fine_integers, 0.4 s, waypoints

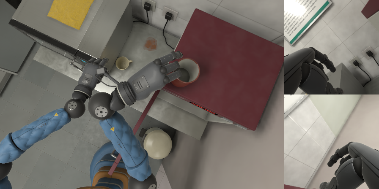R 730 -230 1439, 51 -69 -52, 24 -46 85, 20, tips 21 19 124, 26 75 125, 6 35 96, -12 37 101. L 765 27 1177, 58 -9 -81, -79 18 -59, 20, tips 21 -18 124, 26 -75 125, 6 -35 96, -12 -36 101. Camera 587 -163 1896, 11 1 -99, 12 -99 0
73017,-22984,143911,20622,5862,4315,1969,2091,1877,12354,2606,7471,12490,560,3521,9600,-1204,3665,10143,76484,2736,117681,-16600,20606,-6344,2030,2096,-1814,12363,2606,-7468,12490,560,-3519,9585,-1202,-3643,10149

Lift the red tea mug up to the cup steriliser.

71771,-23238,143474,20621,5861,4303,2002,2100,1866,12353,2650,7485,12434,560,3537,9627,-1202,3650,10165,76485,2841,117704,-16612,20594,-6356,2055,2137,-1753,12346,2573,-7451,12413,560,-3572,9537,-1202,-3630,10132
